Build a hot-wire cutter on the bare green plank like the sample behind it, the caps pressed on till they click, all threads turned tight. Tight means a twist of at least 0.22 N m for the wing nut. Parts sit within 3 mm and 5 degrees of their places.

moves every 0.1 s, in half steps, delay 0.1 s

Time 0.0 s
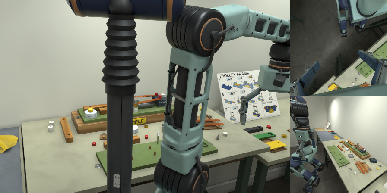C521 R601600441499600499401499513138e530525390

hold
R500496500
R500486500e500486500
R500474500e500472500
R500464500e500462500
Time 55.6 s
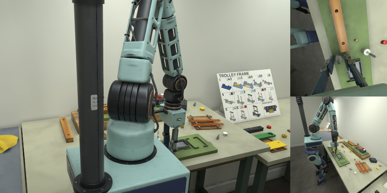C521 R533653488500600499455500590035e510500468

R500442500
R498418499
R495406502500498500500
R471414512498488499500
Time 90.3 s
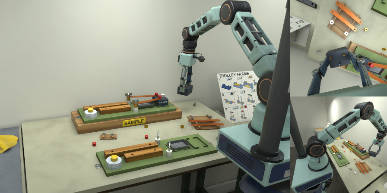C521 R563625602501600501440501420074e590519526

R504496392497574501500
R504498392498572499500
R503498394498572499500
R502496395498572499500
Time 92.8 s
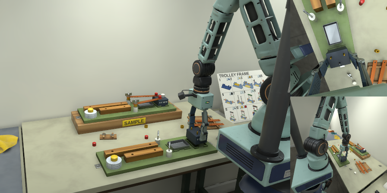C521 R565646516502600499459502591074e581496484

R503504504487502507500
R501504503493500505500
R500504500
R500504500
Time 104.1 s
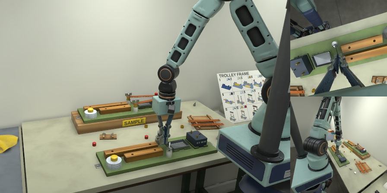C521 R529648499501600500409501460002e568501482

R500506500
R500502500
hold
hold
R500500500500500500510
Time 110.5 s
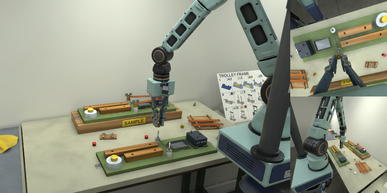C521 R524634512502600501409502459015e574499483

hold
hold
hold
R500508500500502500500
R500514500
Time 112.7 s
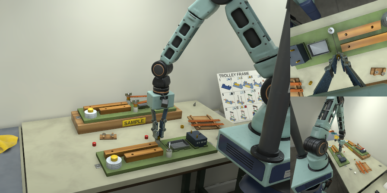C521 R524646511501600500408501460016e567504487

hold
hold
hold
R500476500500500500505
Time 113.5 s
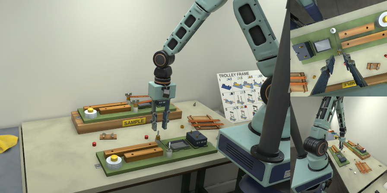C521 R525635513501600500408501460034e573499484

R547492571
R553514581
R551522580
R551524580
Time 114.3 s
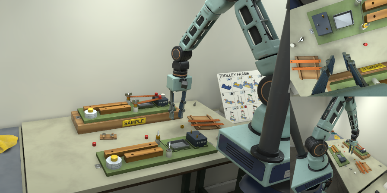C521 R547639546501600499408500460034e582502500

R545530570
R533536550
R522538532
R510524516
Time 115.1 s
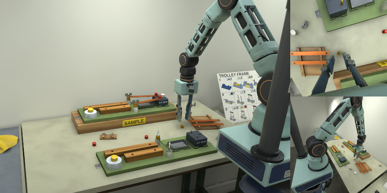C521 R556648560501600499408500460034e583510513

R498520499
R498538499
R500544500
R500538500
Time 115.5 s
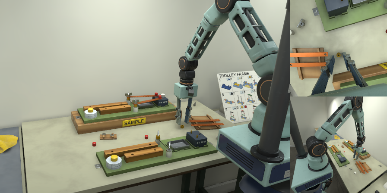C521 R556654560501600499408500460034e582512515

R500522500502500501500
hold
R501500498
hold
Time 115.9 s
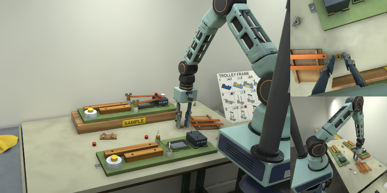C521 R556657560500600500408500460034e580515517

R500500500500500500475
hold
hold
hold
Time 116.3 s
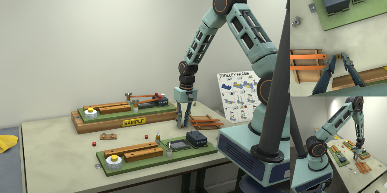C521 R556658560500600500408500460021e580515517

hold
hold
hold
hold
R500474500
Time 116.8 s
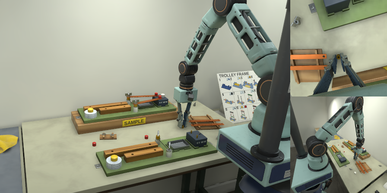C521 R556658560500600500408500460015e580515517

R498448495
R492436471
R484440444
R476454425
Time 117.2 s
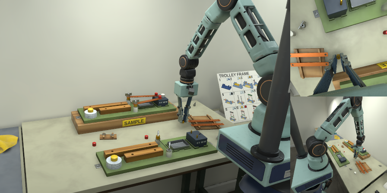C521 R555648557500600500408500460015e583509511

R472468414
R472478409
R472482409
R473482408
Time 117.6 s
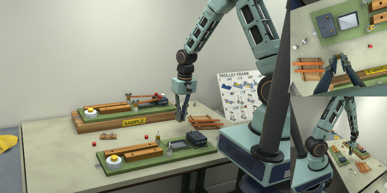C521 R550640539501600501408501460015e583500497

R473482408
R470482408
R470482408
R472482409
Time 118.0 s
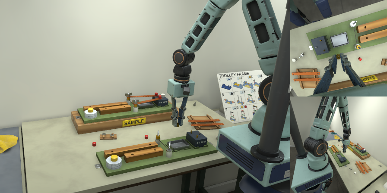C521 R544636519501600501408501460015e583495485

R472484409
R472486409
R474492415
R480508434
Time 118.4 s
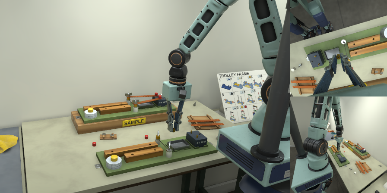C521 R537633499501600501408501460015e584492475

R485522454
R494518477
R499506493
hold
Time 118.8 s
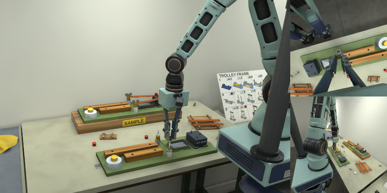C521 R534635488501600501408501460015e581493472

hold
hold
R499508502498500499500
R499514502
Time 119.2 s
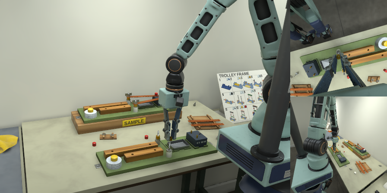C521 R534636488501600500408501460015e581493473

R499516502
R500516500
R500524500
R500530500
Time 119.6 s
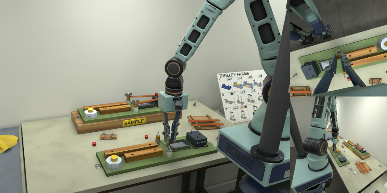C521 R534639488501600500408501460015e578494474

R500526500
R500518500
hold
R500506500
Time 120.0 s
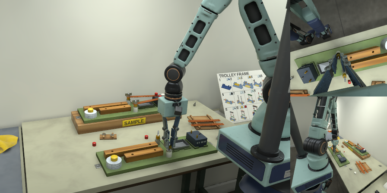C521 R534644488501600500408501460015e574497476

hold
hold
R500502500
R502498501
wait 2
R500502500
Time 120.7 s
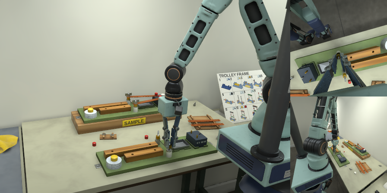C521 R534644488501600500408501460015e574497475

R500506500
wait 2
R500500500
hold
R500502500
R500508500
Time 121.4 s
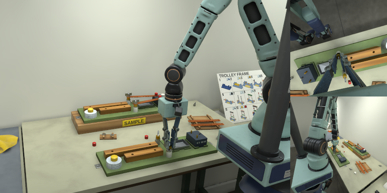C521 R534645488501600500408501460015e573497476

R500514500
hold
hold
R500500500
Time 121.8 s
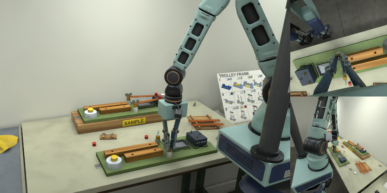C521 R534647488501600500408501460015e572498476

hold
R500500500500500500514
hold
hold
hold
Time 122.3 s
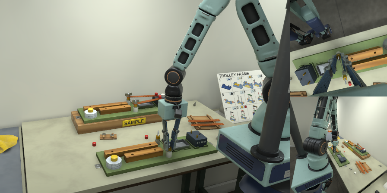C521 R534646488501600500408501460024e572498476

hold
hold
R500472500
R501442503500498500500
R515428519500490500500
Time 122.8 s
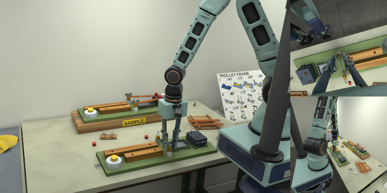C521 R534644488501600500408501460029e574497476

R529432540500480500500
R544462563500468500500
R556492580499460497500
R560510589499458497500
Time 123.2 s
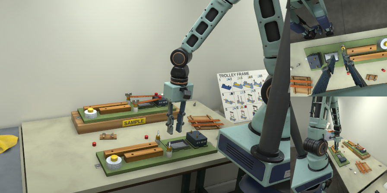C521 R540631497500600500416500446029e588491474

R562514590500456500500
R563516588502454501500
R562516586503456499500
R561514587501456498500
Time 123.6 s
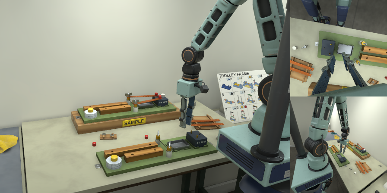C521 R554634516500600499438499422029e592492483

R561514587501456498500
R562514586503456499500
R561514587503456499500
R561514587503456499500
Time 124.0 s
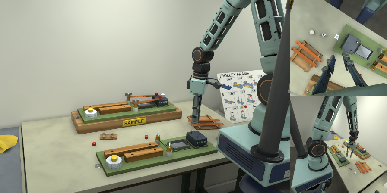C521 R567637535501600499467499406029e596495495

R561516587501456498500
R558518584501456498500
R555522577502460501500
R543532560502470501500
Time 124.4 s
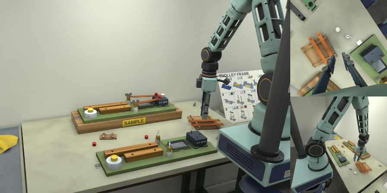C521 R580640554501600499500499400029e603500507

R530536542503480499500
R512524520503490499500
hold
R500500500
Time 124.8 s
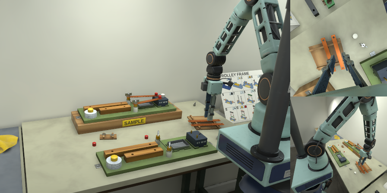C521 R587647564500600499516499401029e607506516

hold
hold
hold
R500518500500498500500
R500538500
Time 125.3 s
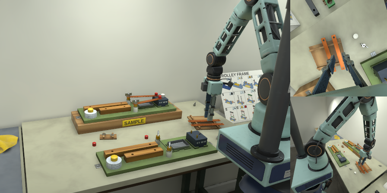C521 R587647564500600500516500401029e607506516

R502544501
R500538500
R500522500
hold
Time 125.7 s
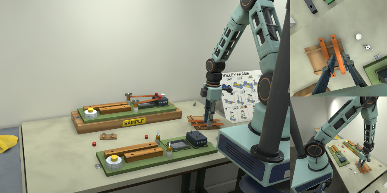C521 R588655564500600499517499401029e606511522

hold
R500500500500500500480
hold
hold
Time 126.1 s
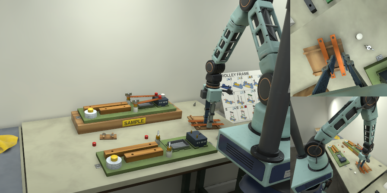C521 R588656564501600500517499401029e606511522

hold
hold
hold
hold
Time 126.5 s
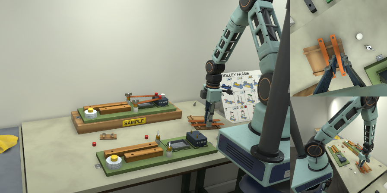C521 R588656564501600499517499401017e606511522

hold
R499474497
R495448493
R475438474500498500500
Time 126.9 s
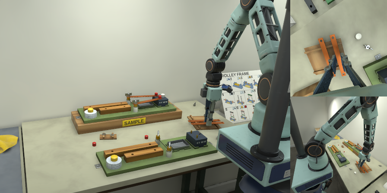C521 R587653564500600500517500401017e606510521

R455444452
R442458439498498499500
R435472430498498499500
R435482429498498499500
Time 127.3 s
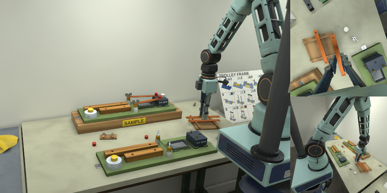C521 R577642553501600500518500402017e603501509

R434482428500498500500
R435482430500496500500
R435482430
R433482430497498501500
